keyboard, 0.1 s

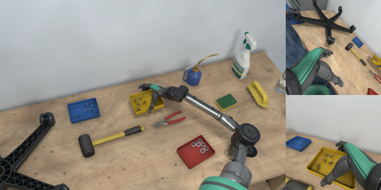R 31 1197 867, -55 82 -13, -35 -9 93, 96, tips 20 -23 118, 21 120 115, 3 101 123, -13 99 121, -28 117 92. L -120 1046 293, 38 59 71, 91 -36 -19, 96, tips 15 12 123, 21 -106 124, 4 -106 125, -13 -107 122, -28 -104 102. Camera 1294, 1 80 60, 100 -2 0

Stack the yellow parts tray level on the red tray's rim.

R> d17 s16 q1
